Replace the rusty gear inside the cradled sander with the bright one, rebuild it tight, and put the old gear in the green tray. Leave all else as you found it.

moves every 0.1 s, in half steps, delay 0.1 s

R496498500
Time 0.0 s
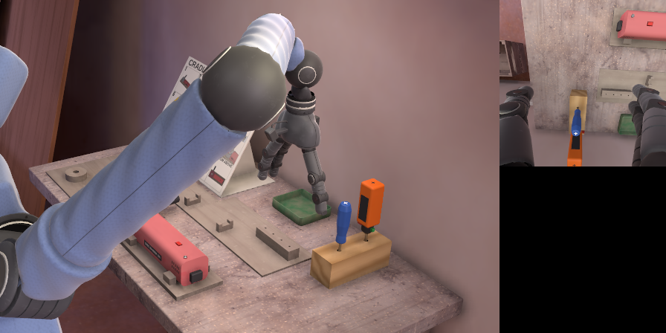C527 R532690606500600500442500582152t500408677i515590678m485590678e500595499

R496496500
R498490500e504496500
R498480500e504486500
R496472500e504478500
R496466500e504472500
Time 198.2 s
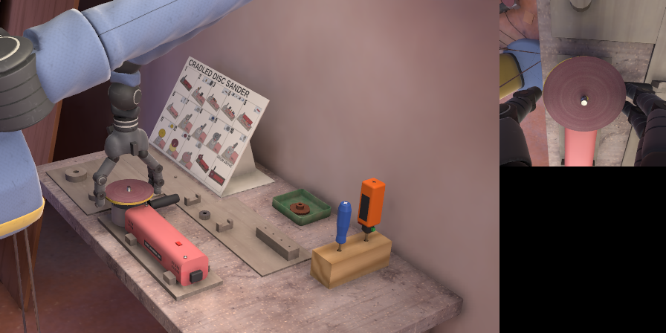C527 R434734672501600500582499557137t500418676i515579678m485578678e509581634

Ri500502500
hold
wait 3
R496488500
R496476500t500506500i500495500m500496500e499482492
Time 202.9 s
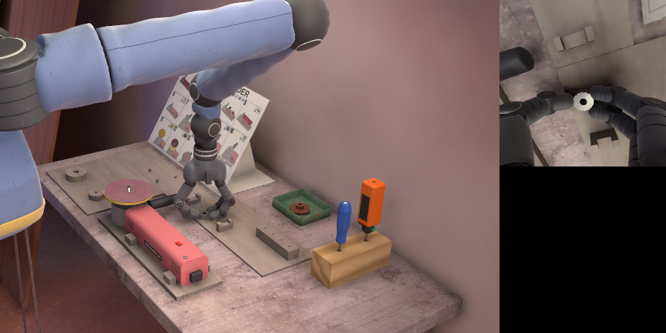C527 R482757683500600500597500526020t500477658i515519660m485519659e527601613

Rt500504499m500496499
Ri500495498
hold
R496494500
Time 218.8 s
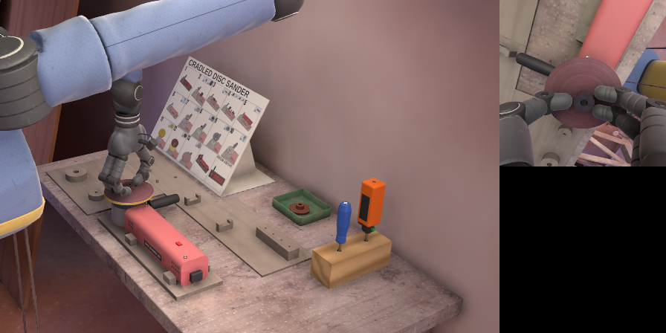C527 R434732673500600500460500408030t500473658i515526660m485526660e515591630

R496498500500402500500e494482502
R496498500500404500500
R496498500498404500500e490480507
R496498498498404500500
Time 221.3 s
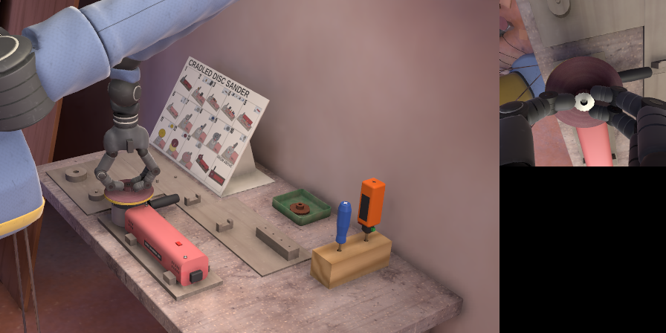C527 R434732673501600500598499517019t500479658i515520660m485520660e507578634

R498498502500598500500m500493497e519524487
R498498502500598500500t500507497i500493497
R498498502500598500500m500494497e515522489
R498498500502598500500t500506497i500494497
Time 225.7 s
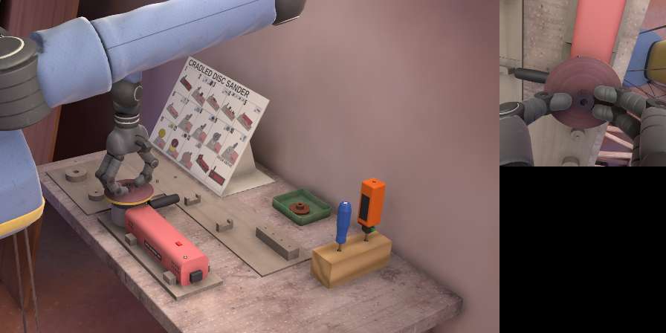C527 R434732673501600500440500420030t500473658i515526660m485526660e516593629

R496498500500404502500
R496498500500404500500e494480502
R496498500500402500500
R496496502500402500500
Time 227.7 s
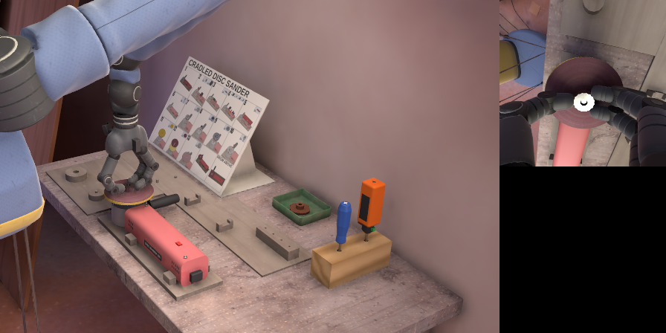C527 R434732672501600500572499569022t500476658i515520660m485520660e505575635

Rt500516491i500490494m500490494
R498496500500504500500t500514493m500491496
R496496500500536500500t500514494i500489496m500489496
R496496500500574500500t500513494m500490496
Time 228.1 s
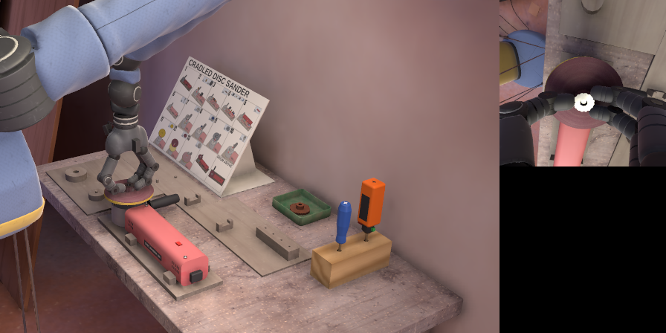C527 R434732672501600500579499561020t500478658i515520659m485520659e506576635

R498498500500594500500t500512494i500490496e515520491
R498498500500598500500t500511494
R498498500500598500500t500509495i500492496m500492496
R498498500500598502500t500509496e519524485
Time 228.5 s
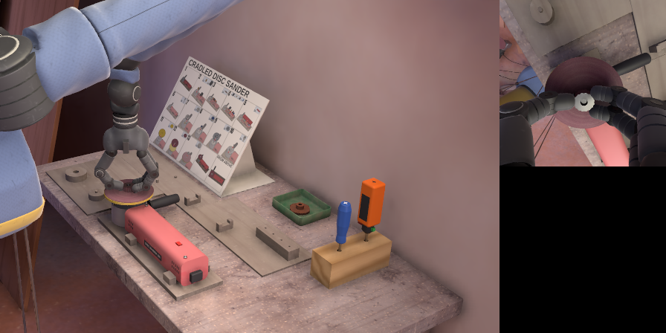C527 R434732673501600500600499495019t500478658i515520660m485520660e508580634

R498498500500598502500t500508496i500493497m500493497
R498498500500598500500
R498498500500598500500t500508496e517524487
R498498500502598500500i500494497m500494497
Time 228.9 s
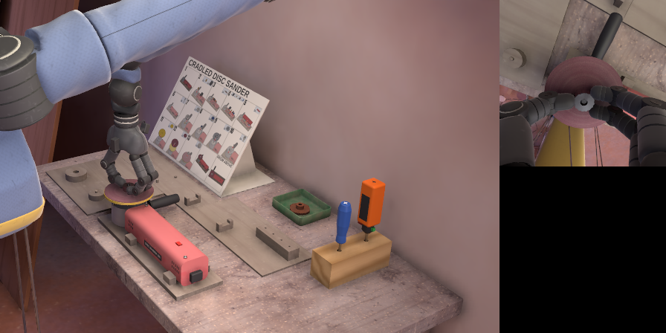C527 R434732673500600499572499430020t500478658i515520660m485520660e511584632

R498498500502598500500
R498498500500598500500e513522489
R498498500500598500500
R498498500500598498500
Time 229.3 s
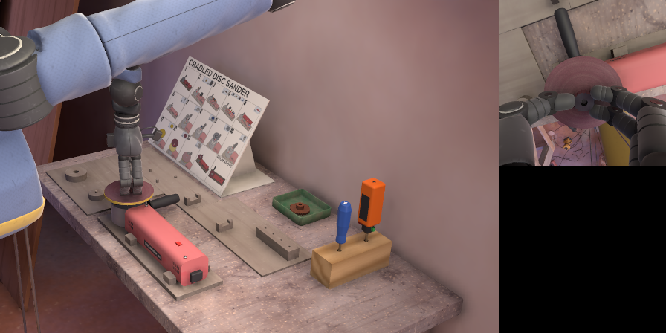C527 R434732673500600500508500400020t500478658i515520660m485521660e514589630

R498498500502596498500e511522491
R498498500502596498500
R498498498502598500500e511520487
R498498498500598500500
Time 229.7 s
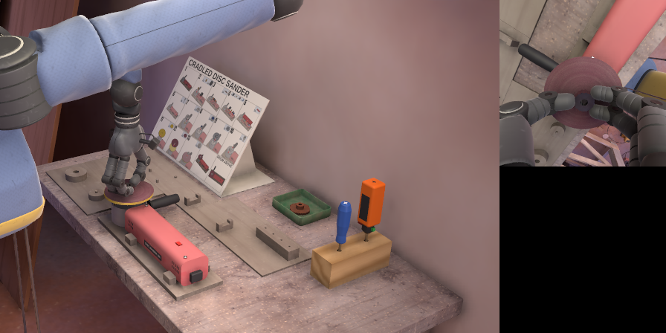C527 R434732673500600500440500420020t500478658i515520660m485521660e516593629

R498498500500598498500
R496498500502598498500e511522491
R496498498502598498500
R496498498500598498500e508520493
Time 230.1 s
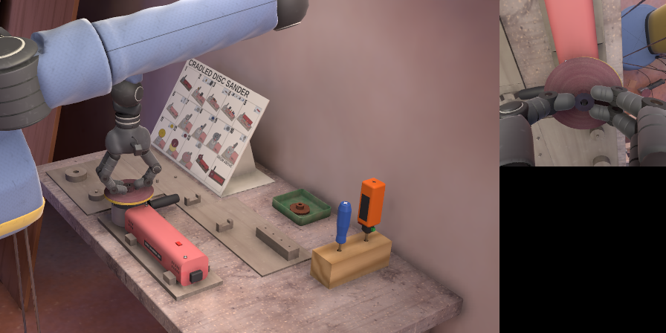C527 R435732673500600500402500479020t500478658i515520660m485521660e518597627

R496498500500598498500
R496498500500596498500e508518493
R496498500502598500500
R496498500502598498500e509516491
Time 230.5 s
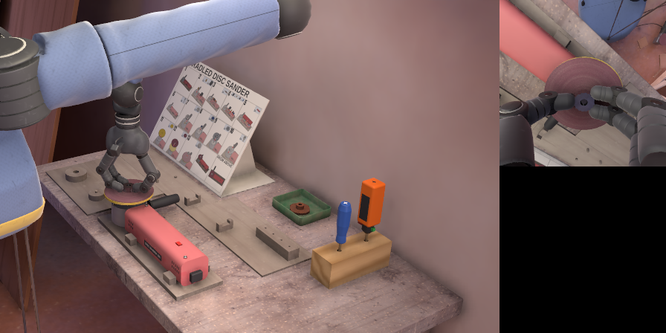C527 R434733672500600500413500549020t500478658i515520660m485520660e520602626

R496498500500598498500
R496498500500598498500e502516498
R496498500500598500500
R496498500500590500500t500506497i500495498m500495498
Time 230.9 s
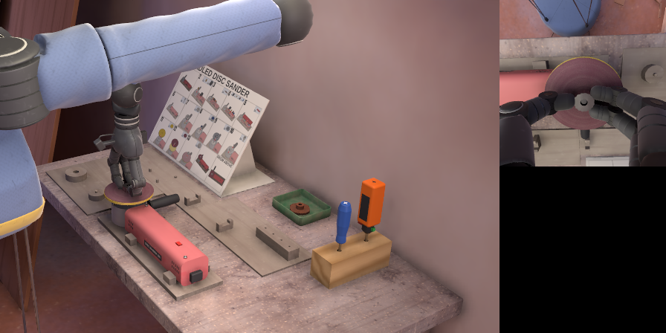C527 R434733672500600500467500594020t500478658i515520660m485521660e521605625

R496498500500556498500t500502499i500498499m500498499
Rt500499500i500501500m500501500
R498498500498502500500t500498500i500502500m500502500
R498498500498492500500t500497500i500504500m500504500e504492496
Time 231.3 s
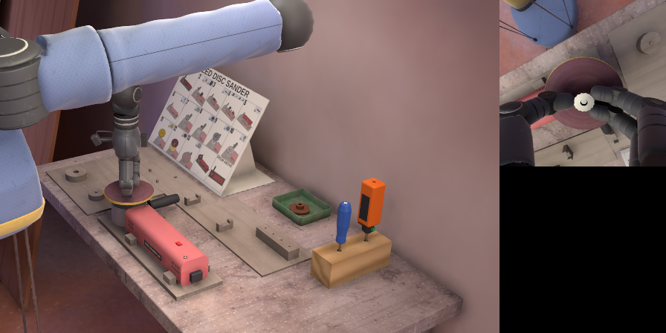C527 R434733672500600500491500600022t500476659i515521660m485521660e521607625

R498498500500460500500t500497500i500504500m500504500e500490498
R498498500500424500500
R498498500500406500500m500501500e500486498
R498496502500402500500
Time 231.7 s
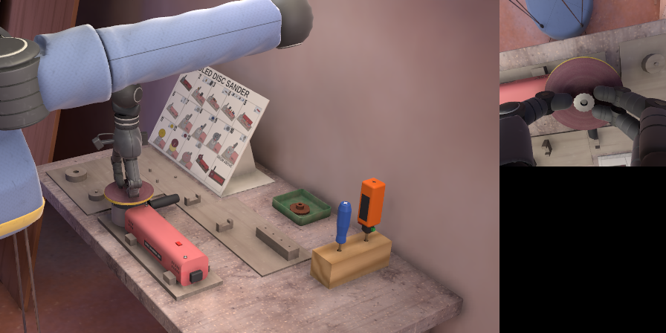C527 R434733672500600500456500590029t500474658i515525660m485525660e520605625

R498498502500402500500e498484500
R498500500498402500500
R498498500498404500500e496482502
R498496502500404500500m500501500
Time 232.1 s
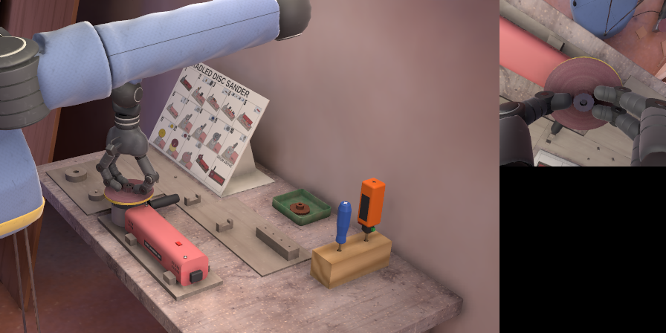C527 R434733673500600500404500530029t500473658i515525660m485525660e519600627

R498496502500402500500
R498498500500402500500e494484502
R498498500500402500500
R496498502500402500500e492482505
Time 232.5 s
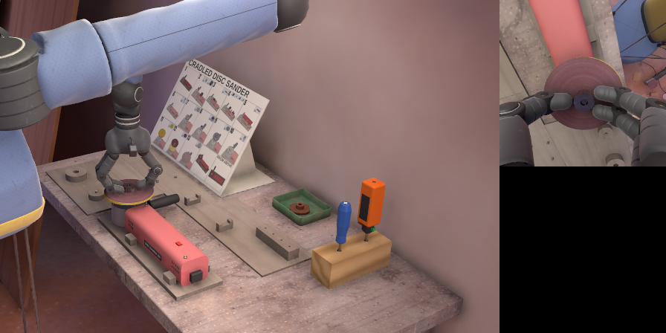C527 R435733673501600500409501459030t500473658i515525660m485526660e517596628

R494498500498402500500
R496498500498404500500
R498498500500404502500e494482500
R498498502500402502500
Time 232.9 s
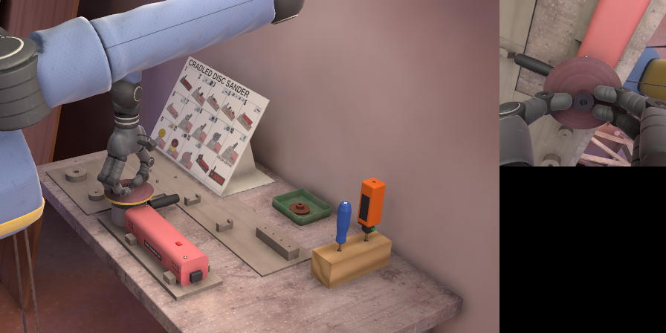C527 R434733673500600500458500409030t500473658i515525660m485526660e515592629

R496496500500402500500
R494498500500404500500
R496498500500404500500e492480505
R496498500500402500500
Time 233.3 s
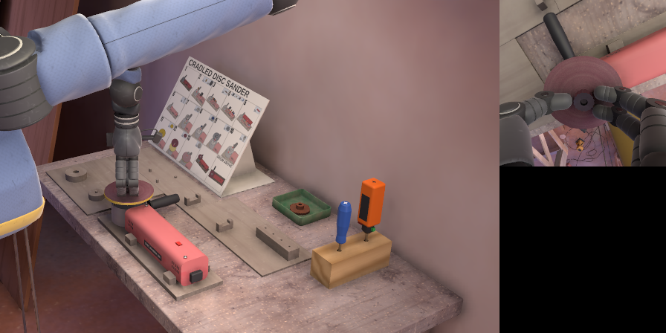C527 R434733673500600500528500404030t500473658i515525660m485526660e513588631

R496496498500402500500
R496498498500404500500e492482503
R498498498500404500500
R496498500498404500500
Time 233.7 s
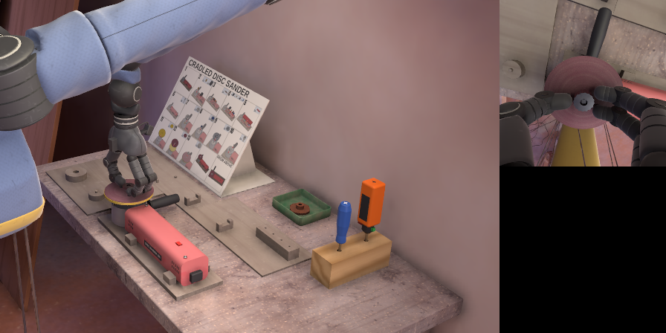C527 R434733673501600500584500446030t500473658i515525660m485526660e511583633

R496498500498402500500e492484505
R498498498500402502500
R498496498500402502500e490478501
R498496498500404500500
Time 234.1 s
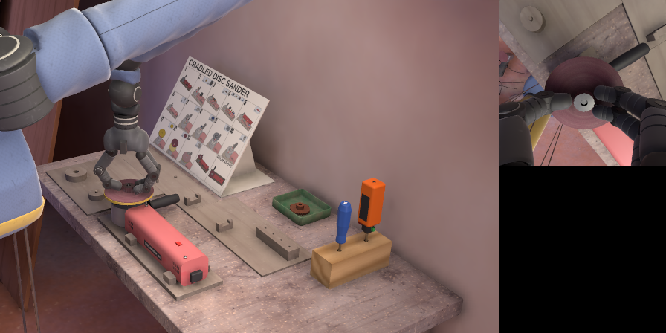C527 R434733673500600500599500516030t500473658i515525660m485526660e508579634

R496498498500404500500
R498498498498412500500t500505500i500495500m500495500e492484503
R498498500498446500500
R498498500500480500500i500495500m500495500
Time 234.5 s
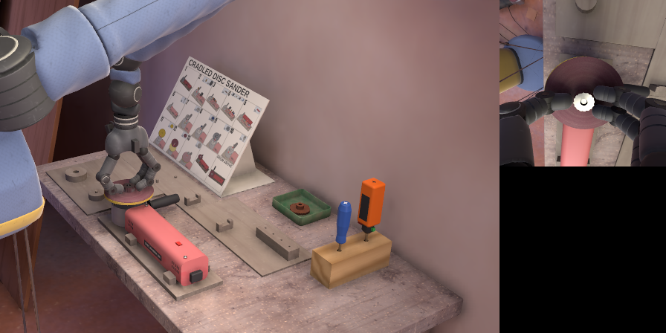C527 R434733673500600500573500568023t500476659i515522660m485523660e505575635

Rt500498500i500499500m500499500
Rt500503498i500497499m500497499
Rt500510494i500492496m500492496
Rt500513493i500490495m500491495
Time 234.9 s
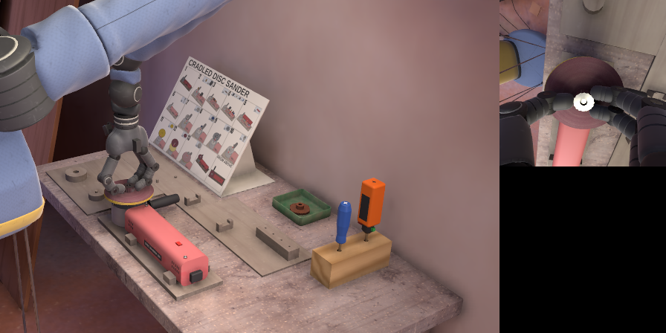C527 R434733672500600500573500569019t500477658i515520660m485520659e506575635

R496498500500510500500t500509495i500492496m500493497
R496496500500544500500t500510495i500491495m500493496
R496496500500578500500t500511495m500492496e513518491
R496498502500594500500t500514493i500487494m500488495
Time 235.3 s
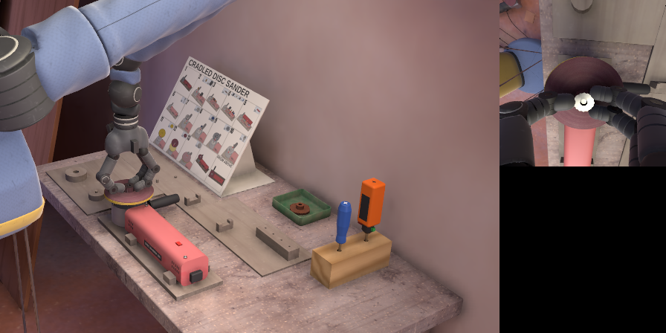C527 R434733673500600500590500544019t500478657i515520659m485520659e507577635

R496498502500596500500t500516492i500485493m500486494
R496496502500596500500t500517491i500484492m500485493e517522489
R496498502500598500500
R498498502500598500500e515522489
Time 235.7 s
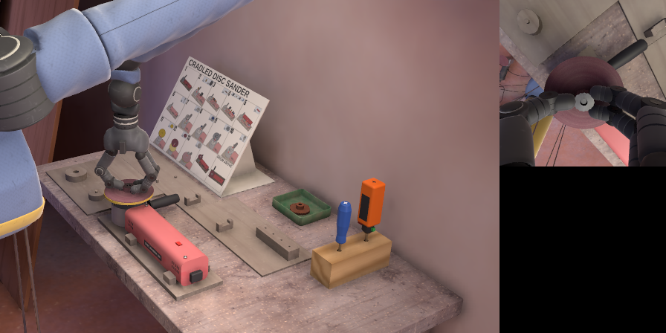C527 R434733673501600500597499475018t500479658i515520660m485520660e509582634

R498498502502598500500
R498498502502596500500
R498498502502596500500e519522485
R498498502502598500500
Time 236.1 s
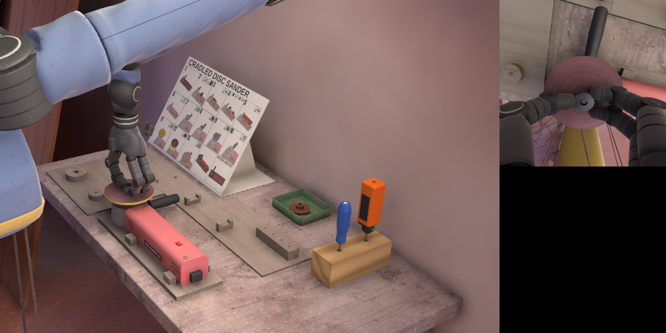C527 R434733673501600500557499418018t500479658i515519660m485520660e512586632

R498498502502598500500e515522487
R498498502502596500500
R498498500502596500500e513522487
R498498500502598500500
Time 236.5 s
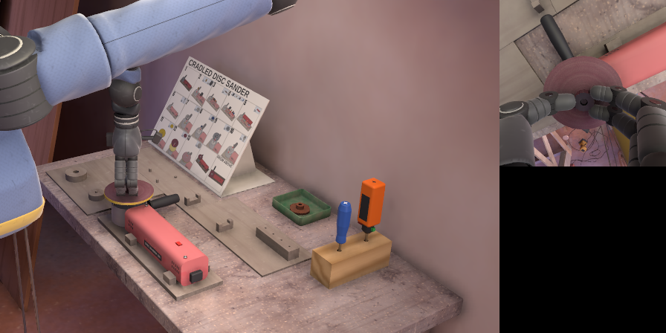C527 R434733673501600499489499401018t500479658i515519660m485520660e514590631

R498498500502598500500
R498498500502596500500e513520487
R498498500502584498500
R498498500502562498500
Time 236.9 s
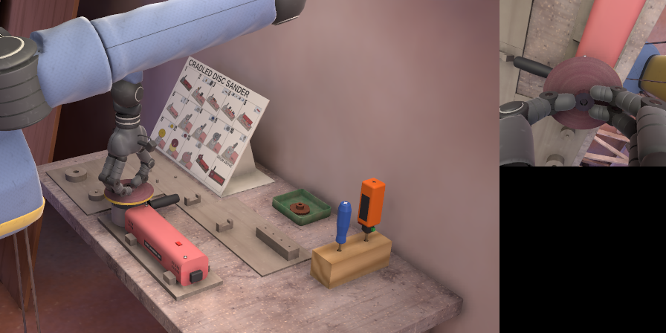C527 R434733673500600499428499430018t500479658i515520660m485520660e516594629

R498498500502544498500
R498498500502538498500
R498498500500536498500
R498498500500536498500e502504498
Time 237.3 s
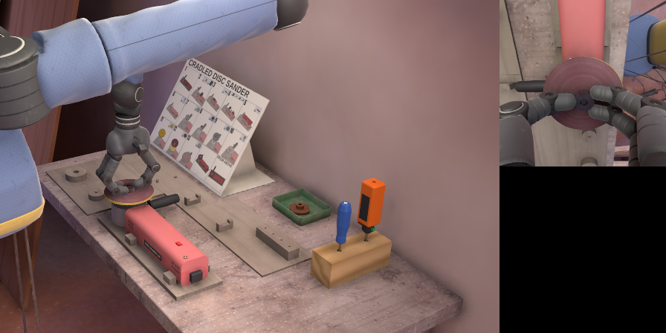C527 R434733673500600499411499455018t500479658i515519660m485520660e518597628

R498498500502538498500
R496498500502538498500
R498498500500538498500
R498498500500538498500
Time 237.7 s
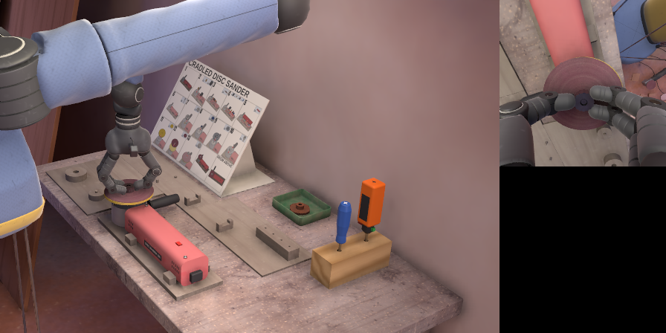C527 R434733673499600500402499481018t500479658i515519660m485520660e518598627

R496498500500496500500
hold
hold
hold
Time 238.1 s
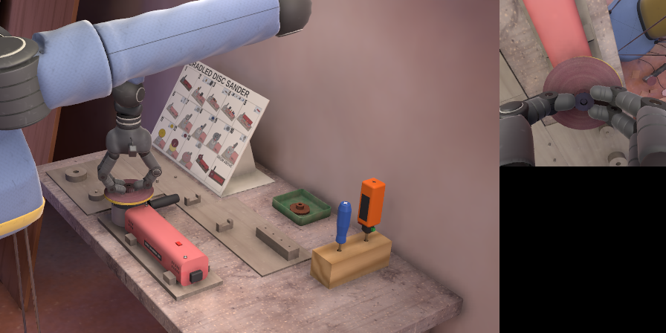C527 R434733673498600500402498480018t500479658i515520660m485519660e519599626

hold
R498498498500520498500
R498498498500538498500e504504496
R498498498500530498500
R498498500
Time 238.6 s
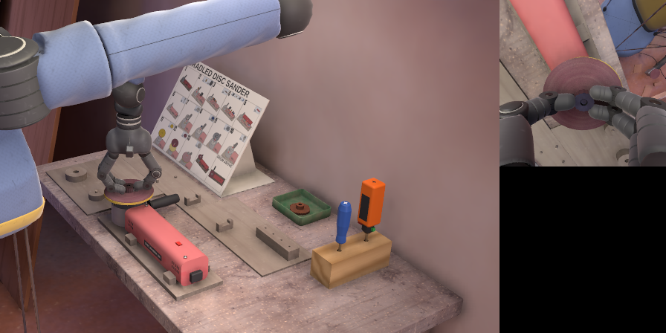C527 R435733673498600500400498496018t500479658i515519660m485520660e519600625

hold
hold
Rt500509496i500492496m500491496
Rt500499500i500499500m500499500
Rt500498500i500501500m500501500
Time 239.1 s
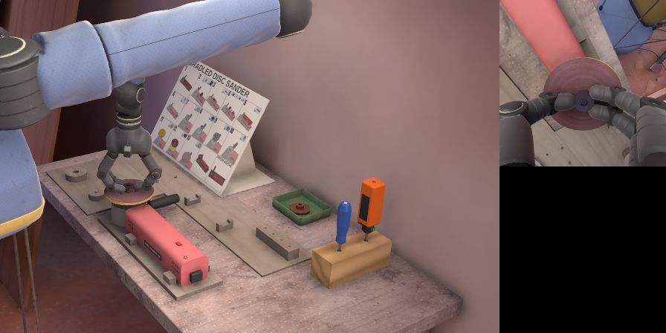C527 R435733672498600500400498497019t500478658i515519660m485521660e519599626

Rt500497500i500503500m500503500
Rt500497500i500504500m500504500
Rt500495500i500507500m500506500
Rt500497500i500507500m500504500
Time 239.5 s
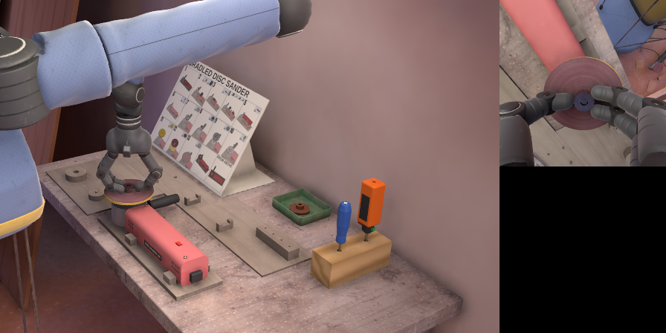C527 R435733673499600500400499498025t500475658i515522660m485524660e519599626

Ri500504499m500502500
Ri500501500
hold
R498486500
R496466500
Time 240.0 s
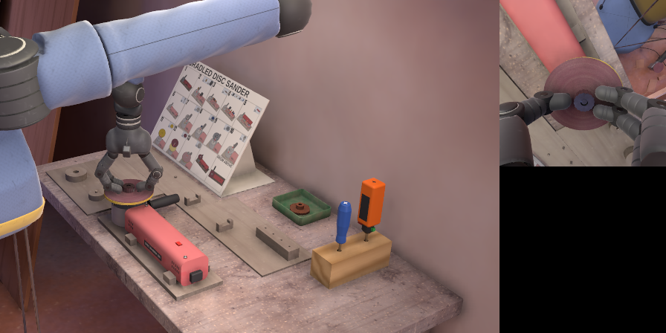C527 R435733673499600500400499499032t500472658i515527660m485527660e519599626

R496438500t500492501i500508500m500508500
R496412502t500489507i500516513m500516513e497432480
R496396500t500484516i500514515m500514515
R496390500t500487515
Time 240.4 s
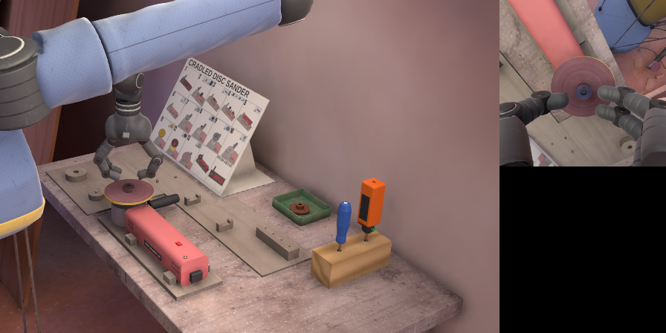C527 R435721673499600500400499499045t500466660i515534664m485534663e519590623

R496400500i500505506m500505506
R496418502t500496503e494442474
R496446502
Rt500500499
